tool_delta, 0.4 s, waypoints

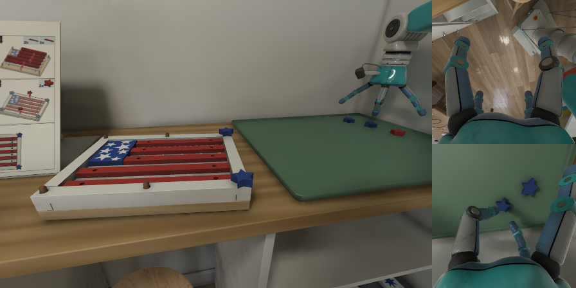R 483 147 576, -1 100 2, 68 -1 73, 27, tips 0 -20 123, 96 0 108, 0 21 123, -96 0 109. L -353 -1 -44, 0 100 0, 79 0 62, 126, tips 0 73 123, 73 0 123, 0 -73 123, -73 0 123. Base. Head -38 24. Camera 201, 0 41 91, 100 0 0

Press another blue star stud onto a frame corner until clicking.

R507496516499499502501t500500500i499500500m500500500r500500500 B500500500
